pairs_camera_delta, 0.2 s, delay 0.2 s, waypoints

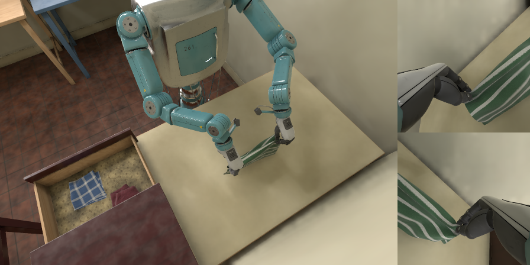R 137 140 883, 3 46 89, 48 77 -42, 0, tips 14 36 125, 21 50 125, 4 51 125. L 342 36 928, 4 46 89, -48 -77 42, 0, tips 15 -36 125, 22 -48 125, 5 -46 125. Base. Camera 1005, -3 -46 -89

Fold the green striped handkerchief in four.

R: position x=+0 y=+1 z=+1 rotation rx=-0.6 ry=+0.2 rz=-0.2 thumb thumb_x=+2 thumb_y=+18 thumb_z=-7 index index_x=-1 index_y=-12 index_z=-5 middle middle_x=+1 middle_y=-5 middle_z=-3 | L: position x=+0 y=+0 z=+0 rotation rx=+0.3 ry=+0.1 rz=+0.6 thumb thumb_x=+1 thumb_y=-19 thumb_z=-7 index index_x=-2 index_y=+12 index_z=-5 middle middle_x=+0 middle_y=+5 middle_z=-3 | base forward=+0 left=+0 turn_left=+0.0
